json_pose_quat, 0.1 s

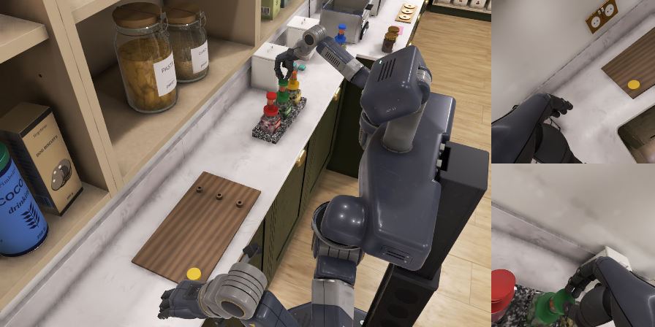R 519 -572 215, 0 0 -100, 95 -32 0, 11, tips 15 34 124, 23 60 125, 6 60 125, -10 40 66, -21 39 59. L 299 457 259, 0 0 -100, -100 0 0, 96, tips 15 12 123, 21 -106 124, 4 -106 125, -13 -107 122, -28 -104 102. Base. Camera 37 760 1047, 32 -66 -68, -90 -44 0
{"right": {"position": [0.519, -0.572, 0.215], "rotation": [0.000, 0.812, 0.584, 0.002], "gripper": 0.011, "thumb": [0.015, 0.034, 0.124], "index": [0.023, 0.060, 0.125], "middle": [0.006, 0.060, 0.125], "ring": [-0.010, 0.040, 0.066], "little": [-0.021, 0.039, 0.059]}, "left": {"position": [0.299, 0.457, 0.259], "rotation": [0.001, 0.707, -0.707, -0.001], "gripper": 0.096, "thumb": [0.015, 0.012, 0.123], "index": [0.021, -0.106, 0.124], "middle": [0.004, -0.106, 0.125], "ring": [-0.013, -0.107, 0.122], "little": [-0.028, -0.104, 0.102]}, "base": [0.000, 0.000, 0.000]}

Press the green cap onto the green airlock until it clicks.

{"right": {"position": [0.519, -0.573, 0.208], "gripper": 0.013, "thumb": [0.015, 0.033, 0.124], "middle": [0.006, 0.061, 0.125], "ring": [-0.010, 0.040, 0.065]}}
